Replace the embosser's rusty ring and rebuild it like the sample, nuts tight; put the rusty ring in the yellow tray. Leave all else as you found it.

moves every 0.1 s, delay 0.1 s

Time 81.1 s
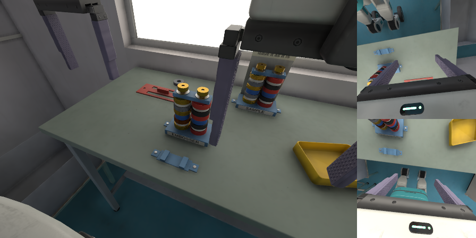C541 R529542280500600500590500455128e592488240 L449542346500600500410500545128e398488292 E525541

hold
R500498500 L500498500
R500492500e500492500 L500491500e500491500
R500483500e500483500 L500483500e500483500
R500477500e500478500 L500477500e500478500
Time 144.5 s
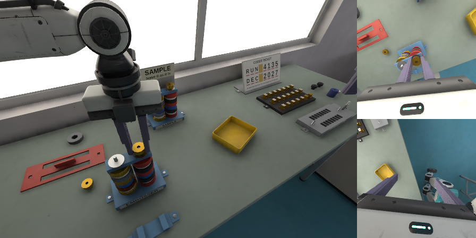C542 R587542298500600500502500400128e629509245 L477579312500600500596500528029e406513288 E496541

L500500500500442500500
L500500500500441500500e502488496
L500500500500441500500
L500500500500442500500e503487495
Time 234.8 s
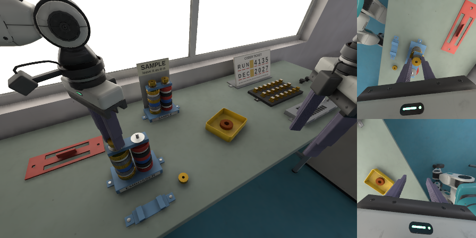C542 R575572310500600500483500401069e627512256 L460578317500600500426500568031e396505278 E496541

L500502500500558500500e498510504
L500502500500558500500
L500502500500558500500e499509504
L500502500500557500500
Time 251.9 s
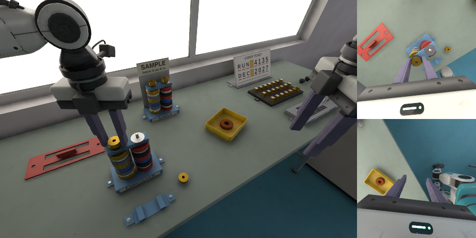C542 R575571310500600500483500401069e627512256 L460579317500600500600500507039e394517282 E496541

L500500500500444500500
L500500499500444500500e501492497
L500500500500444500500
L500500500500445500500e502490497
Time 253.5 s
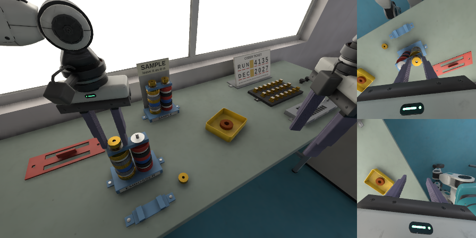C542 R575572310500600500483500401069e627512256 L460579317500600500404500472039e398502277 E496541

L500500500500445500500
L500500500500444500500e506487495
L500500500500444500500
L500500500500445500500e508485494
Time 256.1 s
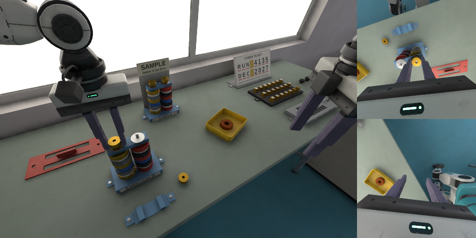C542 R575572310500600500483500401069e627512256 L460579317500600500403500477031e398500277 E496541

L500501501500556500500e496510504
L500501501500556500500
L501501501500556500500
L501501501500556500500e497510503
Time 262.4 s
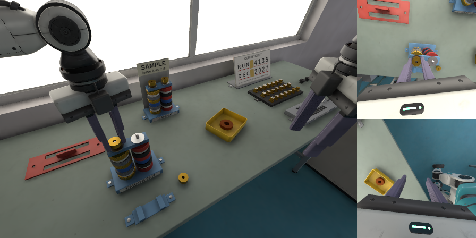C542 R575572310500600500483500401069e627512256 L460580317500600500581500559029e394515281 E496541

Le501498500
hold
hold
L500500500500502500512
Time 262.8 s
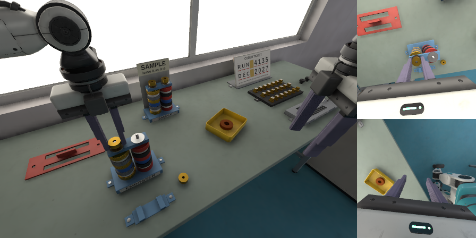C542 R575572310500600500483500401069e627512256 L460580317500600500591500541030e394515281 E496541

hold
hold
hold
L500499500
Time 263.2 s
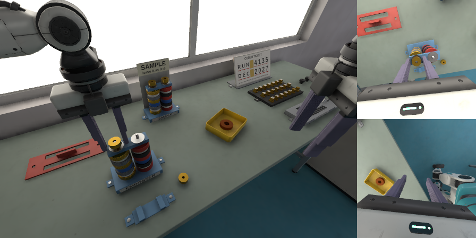C542 R575572310500600500483500401069e627512256 L460580317500600500592500540042e394515281 E496541

L500492500
L502484500500499500500
L507479500500493500500
L514480499500484500504
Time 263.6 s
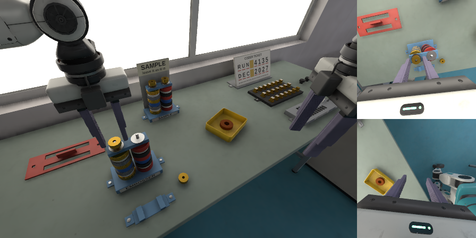C542 R575572310500600500483500401069e627512256 L461575317500600500591500541042e395514281 E496541

L527490498500471500500e521485508
L538500497500459500506e529485512
L545505496500451500500e535486514
L547507496500447500500e538486513
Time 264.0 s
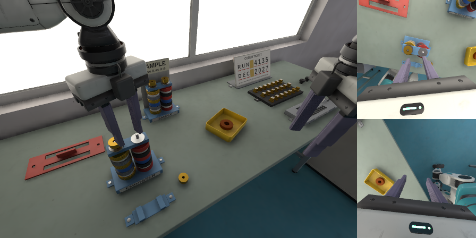C542 R575572310500600500483500401069e627512256 L474572316500600500561500579048e403508284 E496541

L543514495500445500500e537489511
L538522497500445499500e533494509
L530532497500446499500e527499508
L523540498500446499500e524503508
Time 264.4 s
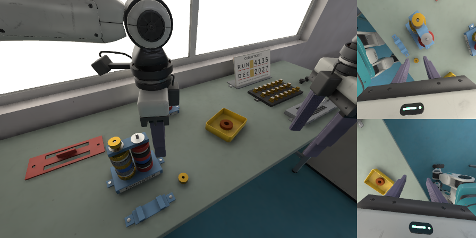C542 R575572310500600500483500401069e627512256 L492579314500600500484500599048e420503289 E496541

L520544498500445499500e523506508
L519545499500446500500e525508508
L518542499501449500500e526508507
L517537498501454500500e524508506
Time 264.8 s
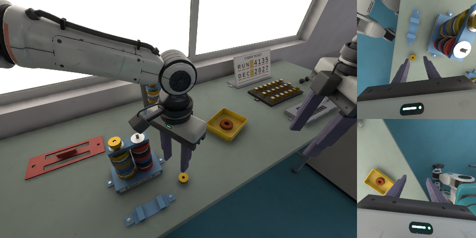C542 R575572310500600500483500401069e627512256 L500598313499600499418500557048e431506292 E496541

L512527499500466499500e518506504
L507517500500479499500
L503507500500490499500
hold
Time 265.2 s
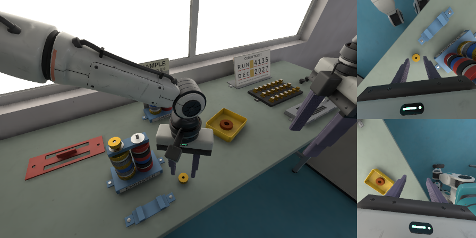C542 R575572310500600500483500401069e627512256 L505609312500600500401500516048e440509294 E496541

L500500500
L500500500500500500500
hold
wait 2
L500509499
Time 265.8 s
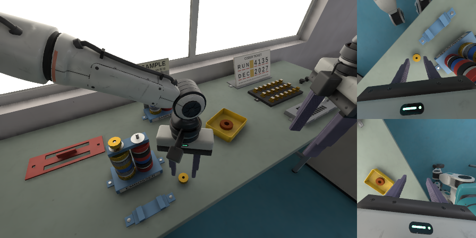C542 R575572310500600500483500401069e627512256 L505609312500600500401500514048e440509294 E496541

L500519499
L500522500
L500518501
L499511500
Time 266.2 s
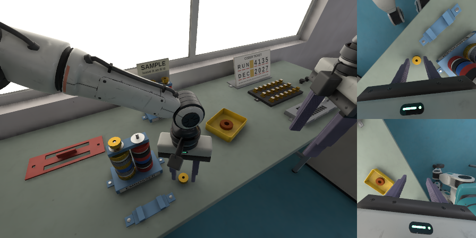C542 R575572310500600500483500401069e627512256 L505616312500600499401500514048e441512295 E496541

hold
hold
L501500499501500500473
hold
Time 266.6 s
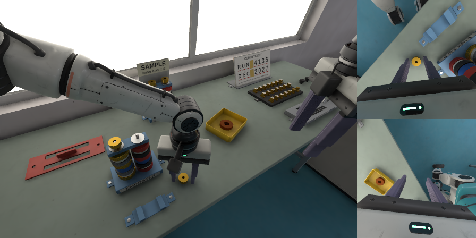C542 R575572310500600500483500401069e627512256 L505618312500600500401500514048e441514296 E496541

L500500500
hold
hold
hold
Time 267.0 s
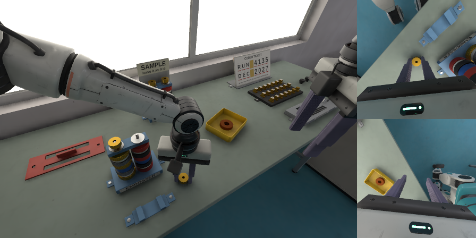C542 R575572310500600500483500401069e627512256 L505618312500600501401500515031e442514296 E496541

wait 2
L500491500500499500500
L499480500500496500500
L495467502500483500500e493478491
L490459504499467500500e491470487
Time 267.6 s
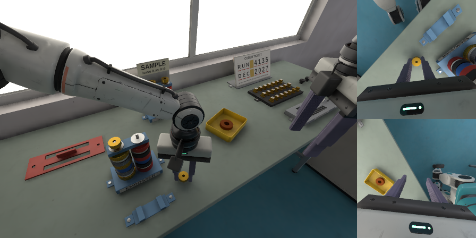C542 R575572310500600500483500401069e627512256 L505614312500600501401500512031e441511295 E496541

L487455504499455500500e489467484
L485455505500447500500e489467481
L484455505500444500500e491468479
L483456506499444500500e492470478
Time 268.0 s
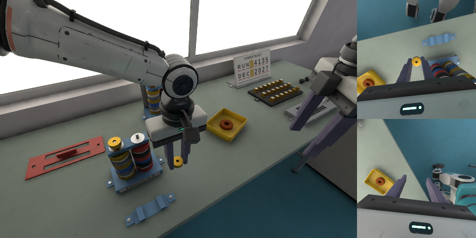C542 R575572310500600500483500401069e627512256 L500595314500600501413501451031e436497288 E496541

L482457506499444500500e489478482
L480461507500443500500e488482483
L473472509500443501500e489482482
L466484512500444501500e489484483
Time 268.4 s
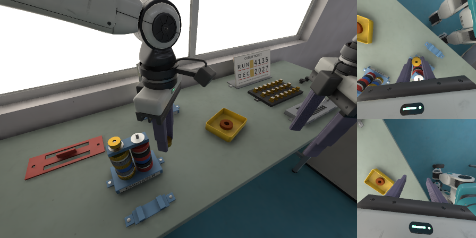C542 R575572310500600500483500401069e627512256 L492577317501600500480500402031e431486279 E496541

L463493513500448500500e489488486
L465499512500455500500e498487484
L475502508500468500500e510485485
L486503505500482501500e515488489
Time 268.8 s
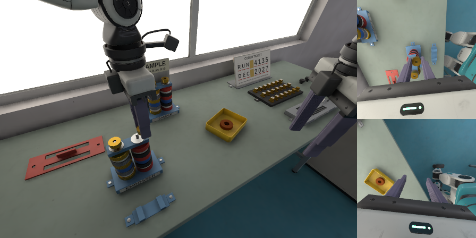C542 R575572310500600500483500401069e627512256 L476573323501600499559499419031e428479271 E496541

L494502503501493501500e511493494
hold
hold
hold
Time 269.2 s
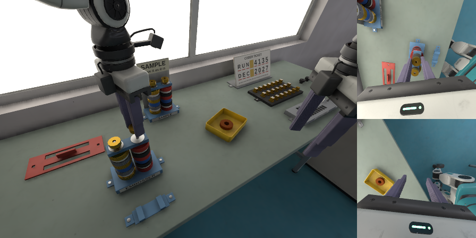C542 R575572310500600500483500401069e627512256 L473574324500600500568500426031e431477269 E496541

L501504500
L500507500
L500508500
L500507500
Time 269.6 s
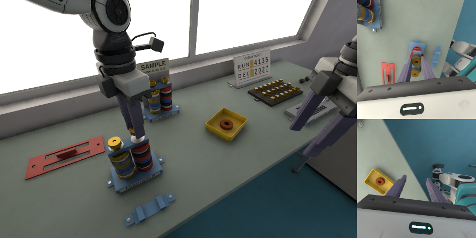C542 R575572310500600500483500401069e627512256 L473576324500600500567500426031e431477270 E496541

L500505499
hold
hold
hold
L500502500
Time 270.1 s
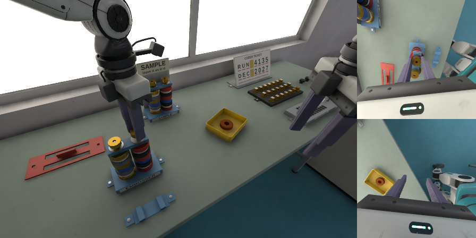C542 R575572310500600500483500401069e627512256 L473577324500600500567500426031e431478271 E496541

L500505500500504500500
L500505500499524500500e480515513
L501502500499545500500e463527520
L500502500500555500500
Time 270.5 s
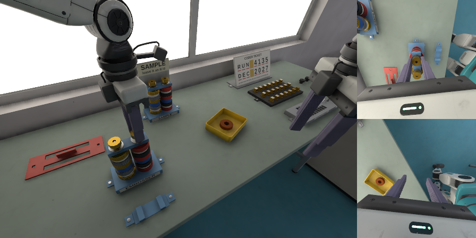C542 R575572310500600500483500401069e627512256 L473578324499600500547500412031e427481273 E496541

L501502500500557499500e472528515
L500502500499557499500
L500502500499558499500
L500502500500558500500
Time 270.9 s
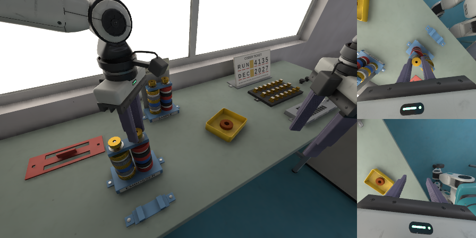C542 R575572310500600500483500401069e627512256 L473578324500600500466500406031e416492280 E496541

L500502500500558500500e492515507
L500502500499558500500
L500502500500557500500e494513506
L500502500500557500500
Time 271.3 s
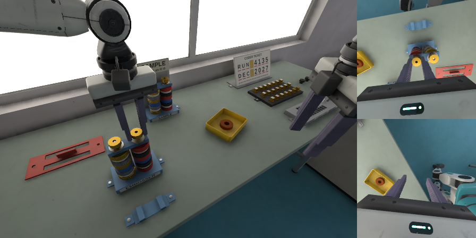C542 R575572310500600500483500401069e627512256 L473578324500600500406500465031e411498283 E496541

L500502500500558500500e496513506
L500502500500558500500
L500502500500558500500e497512505
L500502500500558500500
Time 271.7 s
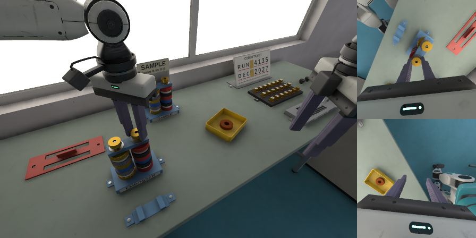C542 R575572310500600500483500401069e627512256 L473579324500600500412500548031e409504285 E496541

L500502500500558500500
L500502500500558501500e499510504
L500502500500558500500
L500502500500558500500e500509504
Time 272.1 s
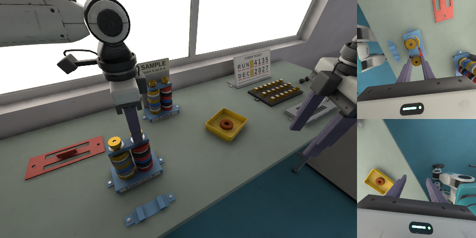C542 R575572310500600500483500401069e627512256 L473579324500600500479500598031e408509287 E496541

L500502500500558500500
L500502500500558500500
L500502500500558500500e499509503
L500502500500558500500
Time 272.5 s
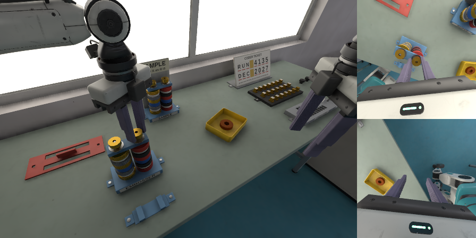C542 R575572310500600500483500401069e627512256 L473579324500600500560500580031e407513288 E496541

L500502500500557500500e500503501
L500502500500557500500
L500502500500558500500e500505502
L500502500500558500500
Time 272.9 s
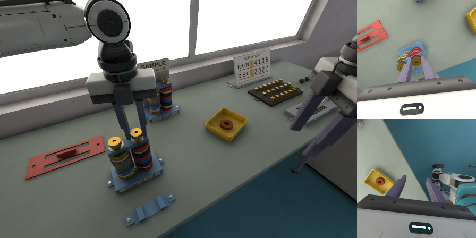C542 R575572310500600500483500401069e627512256 L473579324500600500600500507031e407515289 E496541

L500502500500558500500
L500502500500558500500e500507502
L500502500500554500510
L500502500500534500508
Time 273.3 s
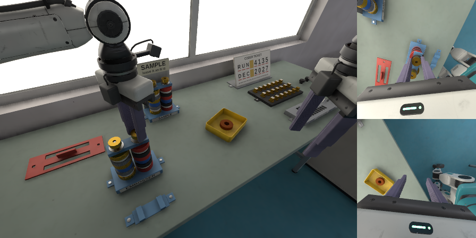C542 R575572310500600500483500401069e627512256 L473579324500600500571500430031e407518290 E496541

L500502500500513500500
hold
L500500500500496500500
L500500500500477500500
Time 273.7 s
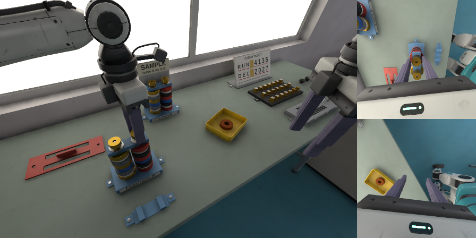C542 R575572310500600500483500401069e627512256 L473579324500600500556500417039e407520290 E496541

L500500500500456500500e500493498
L500500500500446500500
L501499500500444500500e501492498
L501500500500444500500
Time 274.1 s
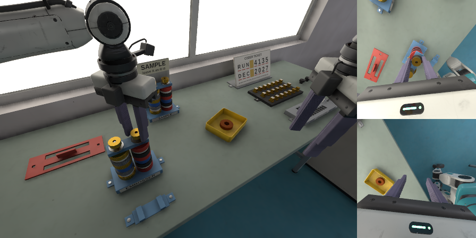C542 R575572310500600500483500401069e627512256 L473579324500600500594500467039e407518290 E496541

L500500500500444500500e500491497
L500500500500445500500
L500499500500445500500e501490497
L500499500500444500500
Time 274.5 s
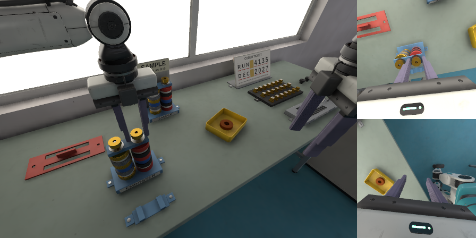C542 R575572310500600500483500401069e627512256 L473579324500600500588500548039e407514289 E496541

L500500500500444500500
L500500500500444500500e502490497
L500500500500444500500
L500499500500445500500e503489496
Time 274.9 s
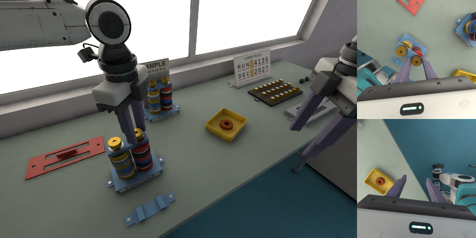C542 R575572310500600500483500401069e627512256 L473579324500600500522500597039e408511288 E496541

L500500500500445500500
L500500500500444500500e503489496
L500500499500444500500
L500499500500444500500e504488496
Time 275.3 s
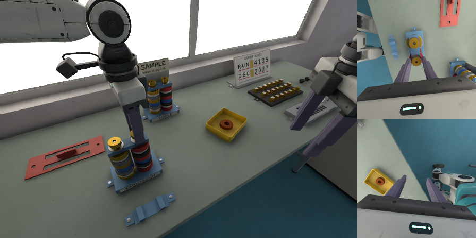C542 R575572310500600500483500401069e627512256 L473579324500600500443500582039e409506286 E496541

L500500500500445500500
L500500501500445500500e505488495
L500500500500444499500
L500499500500444500500e505487494
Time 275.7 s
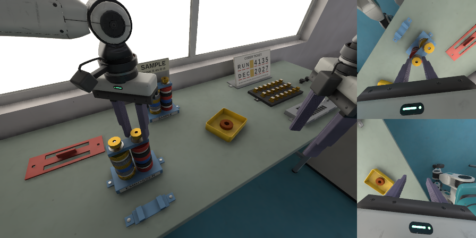C542 R575572310500600500483500401069e627512256 L473579324500600500401500513039e411501284 E496541

L500500500500444500500
L500500500500444500500e508486494
L500500500500445500500
L500499500500445500500e509486493
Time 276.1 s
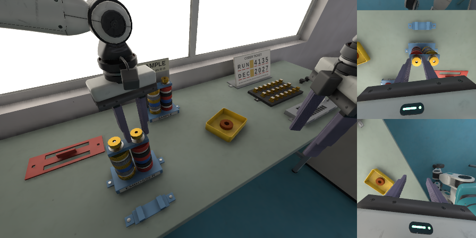C542 R575572310500600500483500401069e627512256 L473579324500600500432500427039e415494281 E496541

L500500500500444500500e506491495
L500500500500444500500
L500500500500445500500
L500499500501445500500
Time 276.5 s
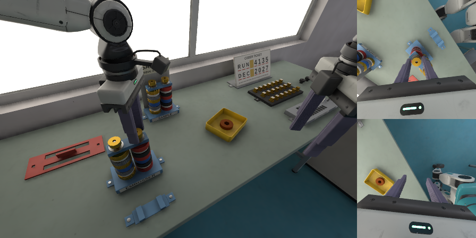C542 R575571310500600500483500401069e627512256 L473579324500600500498500400039e417491279 E496541

L500500499500448500481e517481490
L500500500500467500500
hold
hold
